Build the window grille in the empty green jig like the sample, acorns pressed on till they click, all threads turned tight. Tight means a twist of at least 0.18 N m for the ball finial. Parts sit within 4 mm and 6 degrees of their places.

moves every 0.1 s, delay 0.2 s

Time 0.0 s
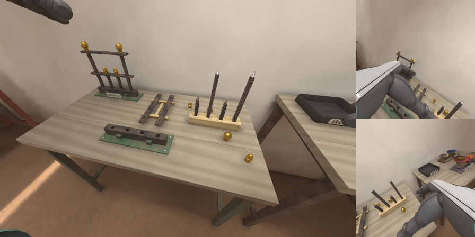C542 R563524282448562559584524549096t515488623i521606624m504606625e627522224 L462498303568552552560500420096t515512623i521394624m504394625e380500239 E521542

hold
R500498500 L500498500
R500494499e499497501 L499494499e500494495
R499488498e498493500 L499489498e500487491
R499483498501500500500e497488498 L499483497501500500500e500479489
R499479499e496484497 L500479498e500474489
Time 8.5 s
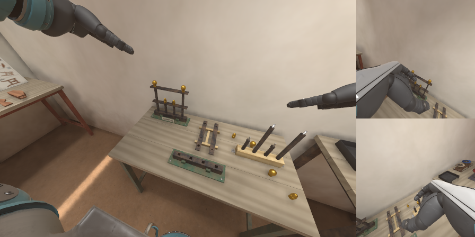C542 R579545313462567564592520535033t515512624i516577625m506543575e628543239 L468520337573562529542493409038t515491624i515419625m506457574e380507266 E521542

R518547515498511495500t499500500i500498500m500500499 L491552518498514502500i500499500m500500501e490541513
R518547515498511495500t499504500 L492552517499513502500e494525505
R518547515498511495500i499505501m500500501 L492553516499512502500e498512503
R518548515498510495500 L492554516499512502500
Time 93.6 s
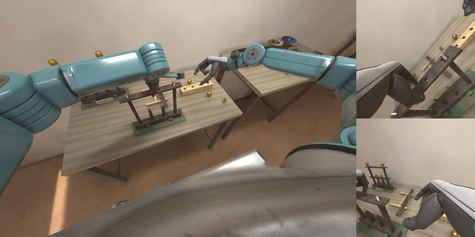C557 R527591368434571475464499593037t515511624i515582625m506544574e615546304 L473594347484599495536501407013t515473624i515434625m506455563e428543285 E479557

L500501500
hold
hold
hold
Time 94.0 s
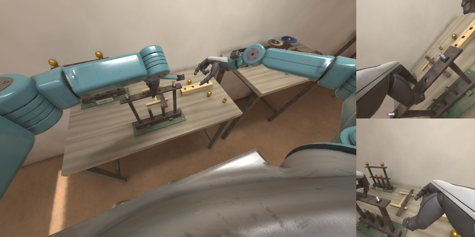C557 R527591368434571475464499593037t515511624i515582625m506544574e615546304 L473595347484599495536501407013t515473624i515434625m506455563e428543285 E479557

L500501499
L500505499499500500500
L500513500
L501519500t501478492
L500524500
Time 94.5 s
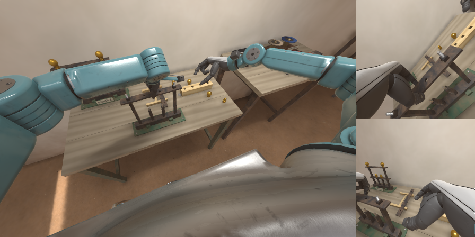C557 R527591368434571475464499593037t515511624i515582625m506544574e615546304 L473598347484599494536500407013t515473624i515434625m506455563e428545285 E479557

L501526499e503521497
L500525499
L500522499
L500514500
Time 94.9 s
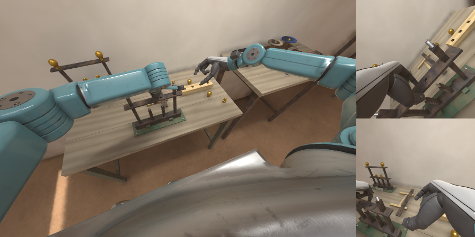C557 R527591368434571475464499593037t515511624i515582625m506544574e615546304 L473609347484599494536500407013t515473624i515434625m506455563e430553284 E479557

L501509500
Le502506499
L500500500
hold
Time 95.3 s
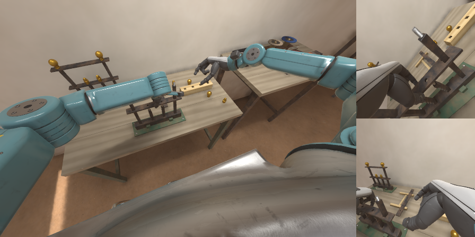C557 R527591368434571475464499593037t515511624i515582625m506544574e615546304 L473614347484599494536500407013t515473624i515434625m506455563e431556283 E479557

hold
hold
hold
hold
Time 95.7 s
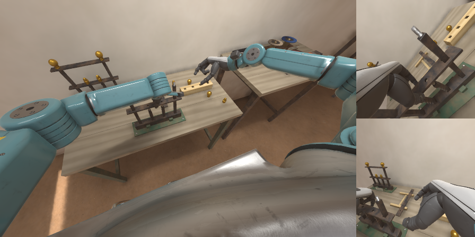C557 R527591368434571475464499593037t515511624i515582625m506544574e615546304 L473614347484599494536500407013t515473624i515434625m506455563e430556283 E479557

hold
hold
hold
L500499500
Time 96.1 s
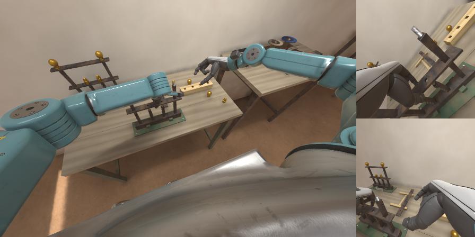C557 R527591368434571475464499593037t515511624i515582625m506544574e615546304 L473614347484599494536500407013t515473624i515434625m506455563e430556283 E479557

L500501499
L500502499501500501500
L500502500
L500502500
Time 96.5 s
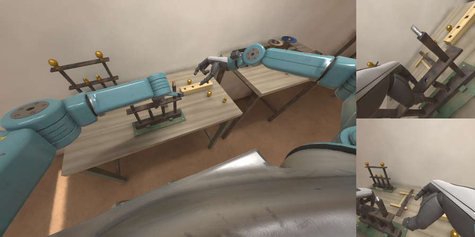C557 R527591368434571475464499593037t515511624i515582625m506544574e615546304 L473615347484599495536501407013t515473624i515434625m506455563e430557283 E479557

L500503500
L501504499
L501505499
L500505500501500499500
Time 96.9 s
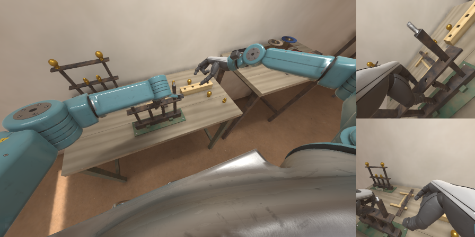C557 R527591368434571475464499593037t515511624i515582625m506544574e615546304 L473617347484599495536501407013t515473624i515434625m506455563e431558283 E479557

L500504500e501509498
L500504500e502511497
L500504500e502509497
L500503500e502504499
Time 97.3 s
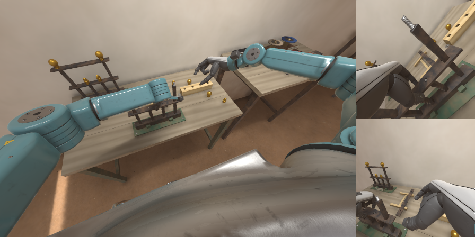C557 R527591368434571475464499593037t515511624i515582625m506544574e615546304 L473619347484599496536502407013t515473624i515434625m506455563e431561281 E479557

L500503500
L500503500
hold
hold
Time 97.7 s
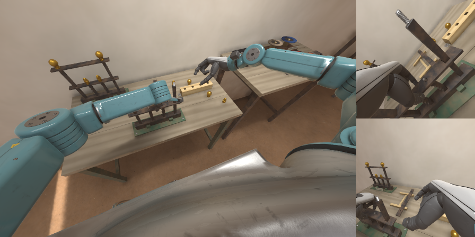C557 R527591368434571475464499593037t515511624i515582625m506544574e615546304 L473621347484599496536502407013t515473624i515434625m506455563e431563281 E479557

Lt501479494i504522493
R501501500501498498500t500501500i500499500 L500500499t501490498i502511498
R503502500502494496500t500505500i500495500m500500499 L500499499t500501500i499500500
R505504500505489492500t500502500i500498500m500500501 L500498500i499499500
R507507500507484488500t500503500i500497500m500499500 L500497500t500501500i500499500
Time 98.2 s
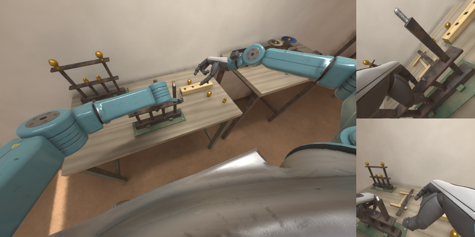C557 R527592368436573475462499593037t515511624i515582625m506544574e614546305 L473621347484599496536502407014t515473624i515433626m506455563e431563281 E479557

R509508501508480485500t500509499i501491499m500500498 L500495500t500501500i500498500
R510509501509477484500t500501500i500498500m500500499 L500493500t500503500i500497500
R511511500509475483500i500501500m500501500 L499489500t500509500i500491499m500501504
R511512500509474483500 L499483499500500499500t500513500i500487499m500501507
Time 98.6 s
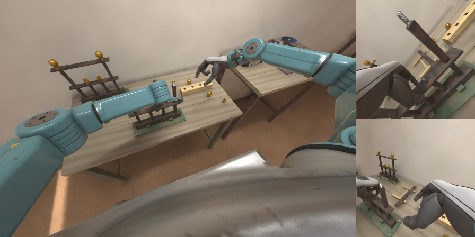C557 R531595368457585470441499580026t516518624i516575625m506543573e610547309 L473620347484599496536502407017t515475624i515431626m506455563e431562281 E479557

R511512500509474483500m500500501 L495476498501500496500i500489500m500502508
R512512500508475483500 L491469497502500493500m500500506
R512512500508474484500 L484463495503500489500m500500504e464487493
R512512500508474484500e486496511 L478461492504501486500t501501500m500499503e456488487
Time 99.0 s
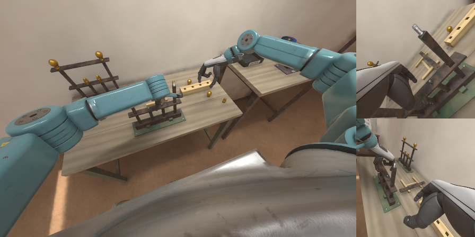C557 R537601368491596472416508553031t515515624i515578625m506544574e604547314 L471612347488599497536502407034t514487624i515419625m506457570e425559281 E479557

R512513499507474484500 L471460490505501485500e451491480
R512513499507474484500 L468462488505501484500e451494474
R513514500507473484500 L465467487505500484500e452497469
R513514500507473484500 L463473486505500483500e455500464
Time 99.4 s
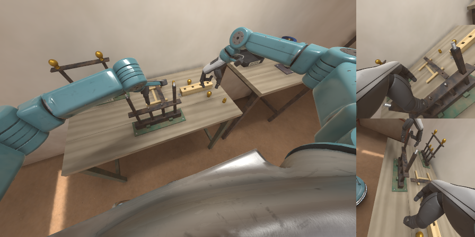C557 R544606369521596485405524521031t515515624i515578625m506544574e599546318 L462595343508600504535501406037t515489624i515417626m506456574e406555273 E479557

R513514500506474484500 L462485486505500483500e458505458
R513513500506474484500 L462496486505501483500
R514514500505473484500 L463512487505500484500
R515515500505473484500 L465525488505500484500
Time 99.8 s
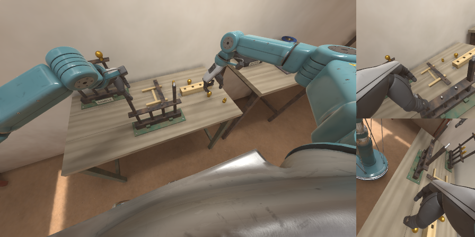C557 R550611370545589507412546488031t515515624i515578625m506544574e595547320 L448585338532594512535500406037t515489624i515417626m506456574e388557256 E479557

R515515500505474484500 L469534489506500483500
R514514500505474484500 L473538490506499484500
R514514500504473484500 L479537492506499486500
R515515501504473483500e500500500 L485532494505499487500
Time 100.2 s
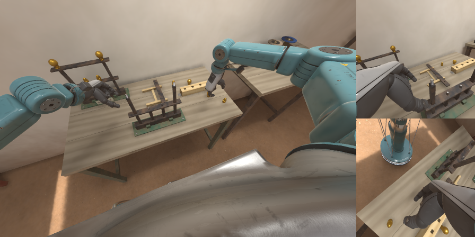C557 R557617371556575534435566462031t515515624i515578625m506544574e594548321 L435596333553583519534500406037t515489624i515417626m506456574e380564236 E479557

R516515501504474483500 L491522497504499491500
R516514501504474484500 L495513499503499495500
R517514501503474484500 L499505500501500497500
R517514502503474483500 L500501500500500499500
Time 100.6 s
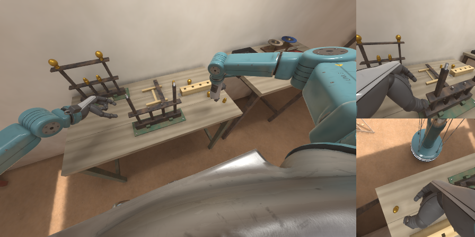C557 R563622372554559560471580448031t515515624i515578625m506544574e595548320 L430607331565572525536500407037t515489624i515417626m506456574e380568228 E479557

R517514502504474483500
R516514502504473484500
R517514502503473484500
R517513503503474483500
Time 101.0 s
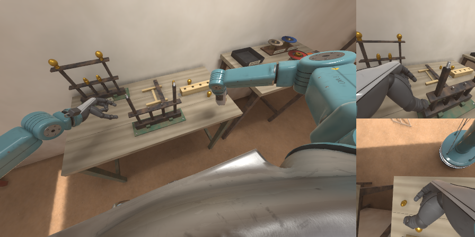C557 R570628374539543581512585449031t515515624i515578625m506544574e597551318 L429607331566571525536500407037t515489624i515417626m506456574e380568228 E479557

R516512503503474483500
R516512503503474482500
R516512503503474482500e506502495
R515512504503474483500e508504493
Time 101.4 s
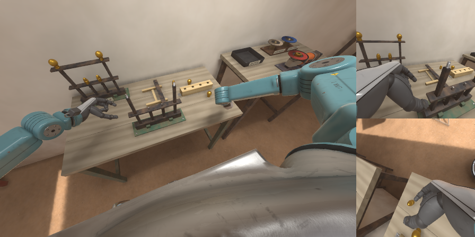C557 R576633376514533593550579465031t515515624i515578625m506544574e601553316 L429607331566571525536500407037t515489624i515417626m506456574e380568228 E479557

R515511504502475483500e511507489
R515511504502475482500e513509487
R514510505503474482500e512508487
R512510505502474482500e511508487
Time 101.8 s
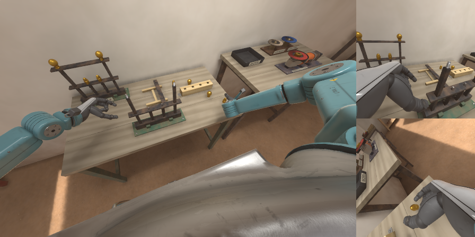C557 R581638378487529595577563491031t515515624i515578625m506544574e604556312 L429608331566571525536500407037t515489624i515417626m506456574e380568228 E479557

R511508505502474482500e510506488 L500500500
R510508505502474482500
R509508505502474482500
R508507506502475482500e506504493
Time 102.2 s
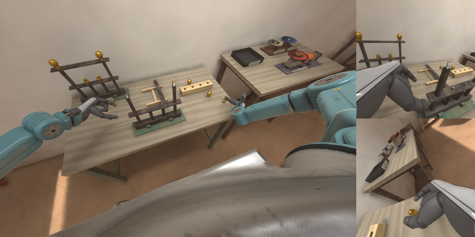C557 R585642380460533585588540525031t515515624i515578625m506544574e608558307 L429608331566571525536500407037t515489624i515417626m506456574e380568228 E479557

R506506506502475482500
R505505506502475482500
R504504505502477483500e502503496
R502504504501481485500
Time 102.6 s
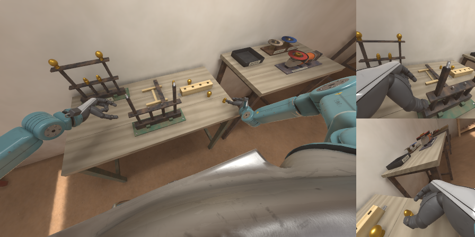C557 R587645381442544568580516558031t515515624i515578625m506544574e610559305 L430608331566571525536500407037t515489624i515417626m506456574e380568228 E479557

R501502503501486489500
R500501502501491494500
hold
R500500500500499499500
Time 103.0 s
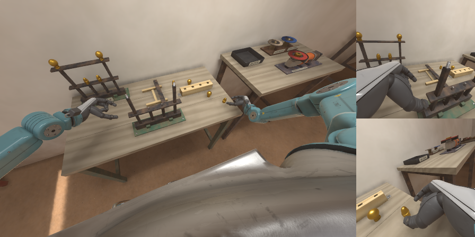C557 R588647382436555553565501576031t515515624i515578625m506544574e610560305 L429608331566571525536500407037t515489624i515417626m506456574e380568228 E479557

hold
hold
hold
R499501501t500506500i500495500
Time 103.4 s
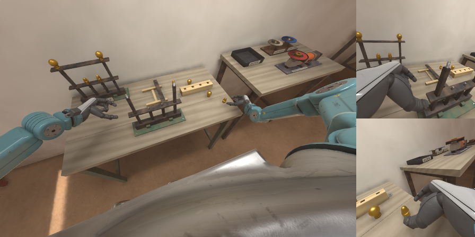C557 R588647382436556552563500578031t515515624i515578625m506544574e610560305 L429608331566571525536500407037t515489624i515417626m506456574e380568228 E479557

R497502503
R495504504i500495500
R493505505t500505500i500495500
R492506506500500501500t500504500i500495500
R492506507t500504500i500495500
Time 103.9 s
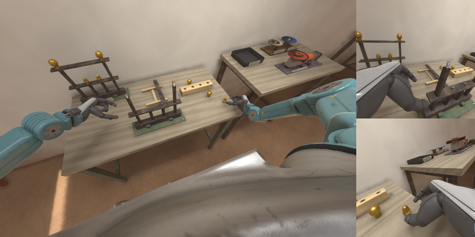C557 R586648384436556552563500578022t515521625i515573625m506543574e608562306 L429608331566571525536500407037t515489624i515417626m506456574e380568228 E479557

R492506507t500504500i500495500
R493506506t500505500i500495500
R495505505t500505500i500495500
R497503503t500505500i500495500
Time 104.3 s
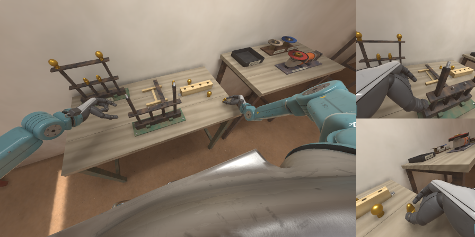C557 R583651387435555552563500578015t516526625i516567625m506543574e604565308 L429608331566571525536500407037t515489624i515417626m506456574e380568228 E479557

Rt500505500i500495500
Rt499500500i500497500
Rt500506498i501494498m500500499
R499501500t500512496i501488496m500500497
